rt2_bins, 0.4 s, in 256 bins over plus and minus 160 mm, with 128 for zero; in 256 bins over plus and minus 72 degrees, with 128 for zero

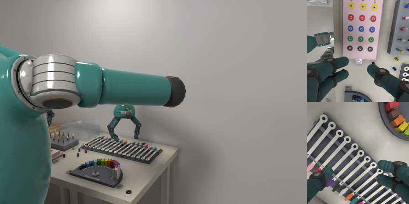R 462 -221 89, 0 -1 -100, -61 79 0, 69, tips 0 -49 146, 12 37 140, -12 36 137. L 331 79 143, 0 1 -100, 99 -16 0, 29, tips 0 24 146, 12 -22 147, -12 -22 147. Base. Camera -436 -586 474, 94 25 -23, 26 -96 1

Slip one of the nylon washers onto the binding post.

0 155 121 117 128 127 106 176 128 140 115 128 121 127 128 121 128 128 128 128 128 128 128 196 128 128 128 128 128 128 128 128 128 128 128 128
